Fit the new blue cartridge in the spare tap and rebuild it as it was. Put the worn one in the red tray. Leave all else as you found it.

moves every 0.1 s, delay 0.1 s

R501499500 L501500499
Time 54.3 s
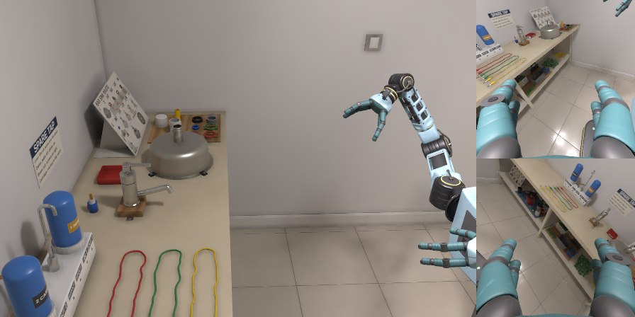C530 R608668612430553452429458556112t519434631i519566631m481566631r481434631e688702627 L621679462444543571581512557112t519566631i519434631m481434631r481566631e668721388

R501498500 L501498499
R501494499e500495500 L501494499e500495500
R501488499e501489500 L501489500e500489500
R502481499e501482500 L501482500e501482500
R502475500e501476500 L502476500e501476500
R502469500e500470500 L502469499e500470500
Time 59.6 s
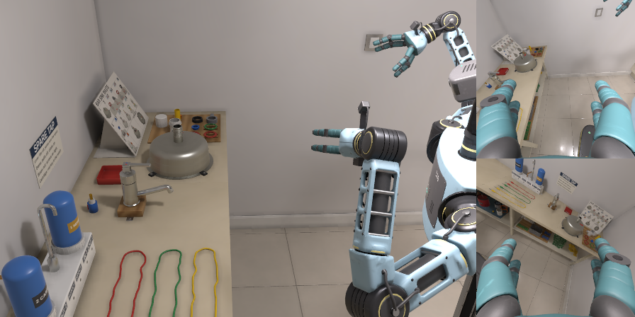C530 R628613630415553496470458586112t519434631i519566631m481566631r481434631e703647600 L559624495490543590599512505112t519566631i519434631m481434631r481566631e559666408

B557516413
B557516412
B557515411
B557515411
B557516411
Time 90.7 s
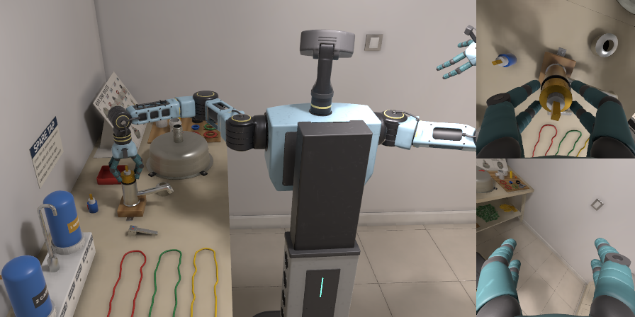C530 R681613622466553577569458559112t519434631i519566631m481566631r481434631e681647541 L400708593500600500598500522044t518530631i519470631m481470631r481530631e470655623

L499500499500577500500
L500500499500577500500
L500500499500577500500
L500500499499577500500e500501500
L500500499499577500500
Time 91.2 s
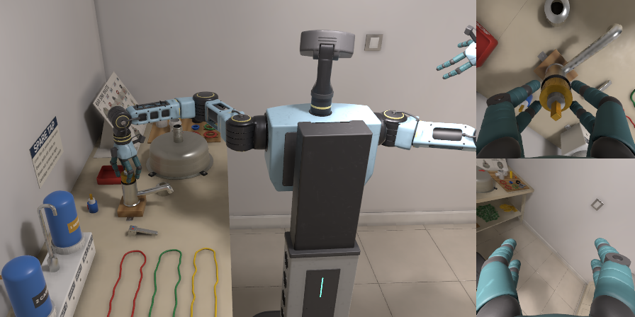C530 R681613622466553577569458559112t519434631i519566631m481566631r481434631e681647541 L399708593499600500568501427044t518530631i519470631m481470631r481530631e469656623

L500500499500573500500
L500499499500554500500
hold
hold
hold
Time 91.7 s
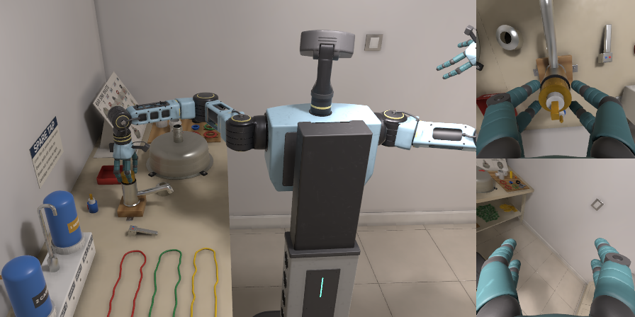C530 R681613622466553577569458559112t519434631i519566631m481566631r481434631e681647541 L399708593499600500489500401044t518530631i519470631m481470631r481530631e469656623

hold
hold
L500500499500498500500t500494500i500505501m500507500r500494500
L500500499500493500500t500488500i500511501m500512500r500488500
L500500499500484500500i500512501
L500500499500473500500t500495499i500508498m500508498r500492498
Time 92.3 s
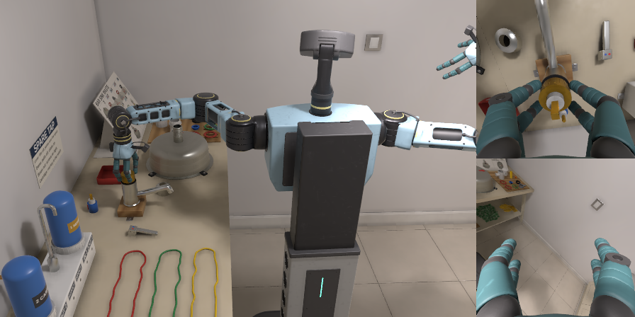C530 R681613622466553577569458559112t519434631i519566631m481566631r481434631e681647541 L399708593499600500488500401036t518525631i519473631m481475631r481526631e470656623

L500500499500456500500t500489495i500518493m500519492r500483493
L500500499500442500500t500483493i500527488m500528487r500474488
L500500499500432500500t500486494i500522491m500523490r500478491
L500499499501427500500t500484494i500524489m500525489r500476489e499493500
L500499499501425500500t499483493i500527487m500527487r500473487
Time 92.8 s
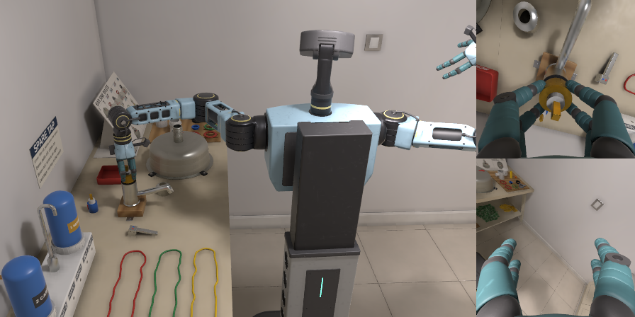C530 R681613622466553577569458559112t519434631i519566631m481566631r481434631e681647541 L400708593500600500545500410028t519522630i519478631m481479631r481521631e470656623

L500499499501424500500t499482493i500528487m500529486r500472486
L500499499500424500500
L500499499500425500500r500472487
L500499499500425500500
L499499499501425500500
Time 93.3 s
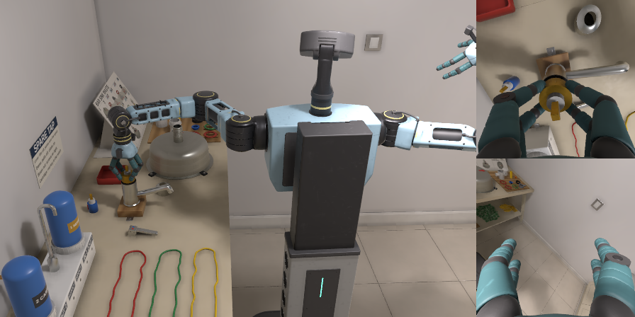C530 R681613622466553577569458559112t519434631i519566631m481566631r481434631e681647542 L400708593500600500600500491027t519521630i519478630m481480630r481520630e470655623

L499499499501424500500e500496500
L499499499500424501500
L499499499500424500500
L499499499500424500500
L499499499500424500500
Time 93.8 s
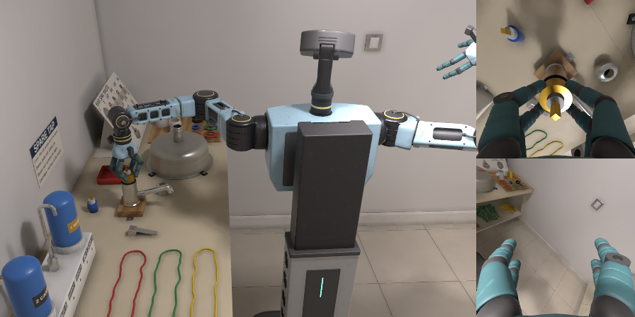C530 R681614622466553577569458559112t519434631i519566631m481566631r481434631e681647541 L400708593500600500568500574027t519521630i519478630m481480630r481520630e469654623

L499499499500425501500
L499499499500425501500e501495501
L499499499500425501500
L499499499500424500500
L499499499500424500500
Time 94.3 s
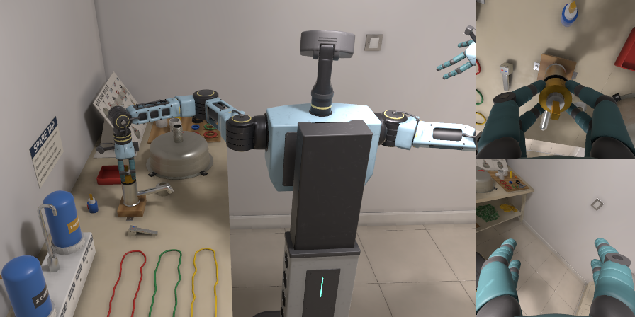C530 R681614622466553577569458559112t519434631i519566631m481566631r481434631e681647541 L400708593500600500463500593027t519521630i519478630m481480630r481520630e470654623

L499499498500424500500
L499499498500424501500
L499499498500424500500
L499499498500428500500
L499499498500447500500e500497500
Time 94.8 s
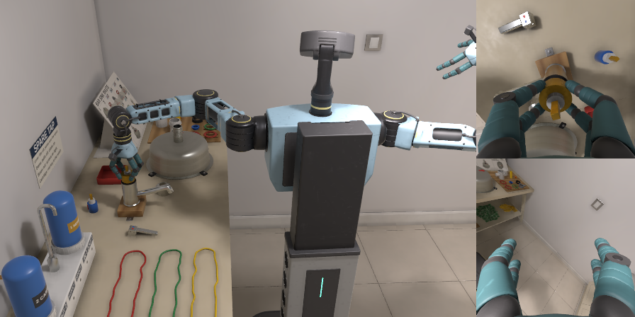C530 R681614623466553577569458559112t519434631i519566631m481566631r481434631e681647542 L400708593500600500401500517027t519521630i519478630m481480630r481520630e470654623

hold
hold
L500499498500496500500
hold
hold
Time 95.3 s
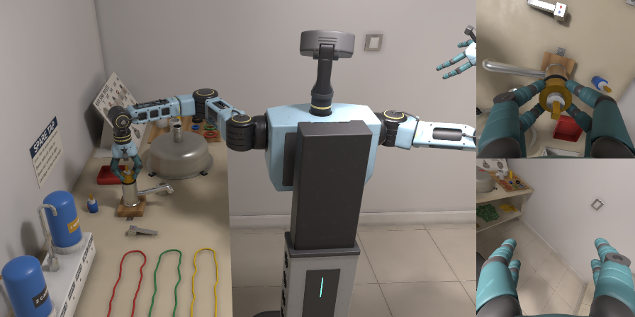C530 R681614623466553577569458559112t519434631i519566631m481566631r481434631e681647541 L400708593500600500404500471027t519521630i519478630m481479630r481520630e469653623

L500499498500502500500t499487496i501522491m501522491r501478491
L500499498500506500500t500495499i500508498m500508498r500492498
L500499498500512500500t500501500i500499500m500499500r500501500
L500499498500519500500t500503500i500497500m500497500r500503500
L500499498500536500500t500505500i500496500m500496500r500505500
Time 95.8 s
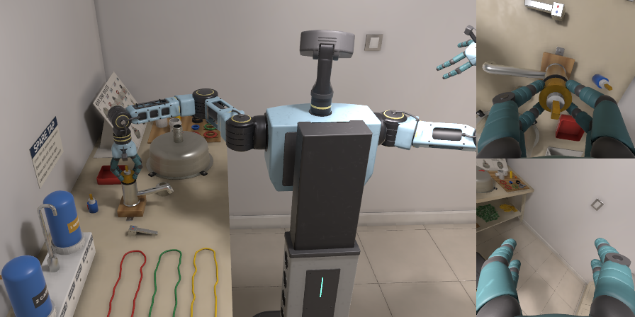C530 R681613622466553577569458559112t519434631i519566631m481566631r481434631e681647541 L400708593500600500403500477031t519523630i519476631m481477631r481522631e469653623

L500500499500554500500t500507500i500494500m500493500r500508500
L500500499500568500500t499506501m500493500r500508500
L500500499500574500500t499503501r500504500e502500501
L500500499500576500500m500498500
L500500499500576500500
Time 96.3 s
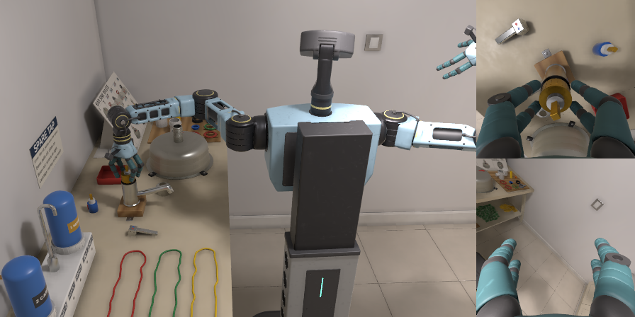C530 R681613622466553577569458559112t519434631i519566631m481566631r481434631e681647541 L400708593500600500414500551044t518530631i519470631m481470631r481530631e469654623

L500500499500577500500
L500500499500577500500
L500500499500577500500e502499501
L500500499500577500500
L500499499500577500500
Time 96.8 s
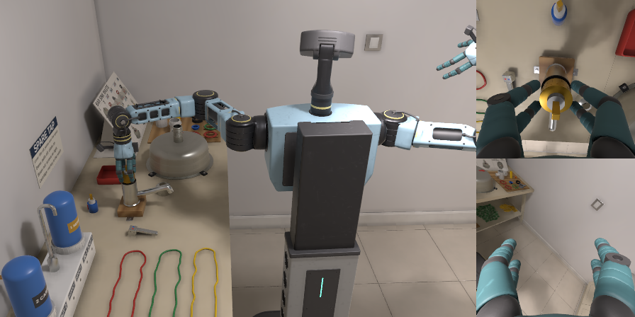C530 R681613622466553577569458559112t519434631i519566631m481566631r481434631e681647541 L400708593500600500500500600044t518530631i519470631m481470631r481530631e469654623

L500499499500577500500
L500499499500577500500
L499500499500576500500
L499500499500577500500e500501500
L499500499500577500500
